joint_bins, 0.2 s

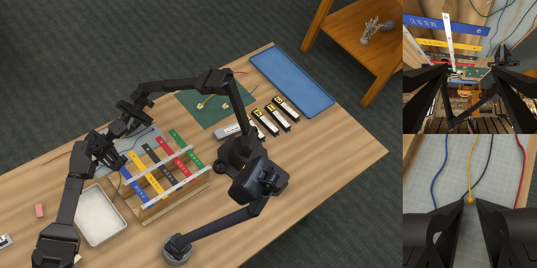R joints 18 29 97 40 54 76, 467 -223 814, -6 53 -84, 99 14 2, 18. L joints 55 22 66 27 64 -48, 319 -37 1034, -6 -62 -78, 99 -11 1, 66. Camera -257 546 2343, 27 -52 -81, -76 -63 15

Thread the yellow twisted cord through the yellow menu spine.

128 128 128 128 128 128 58 128 128 128 128 128 128 255
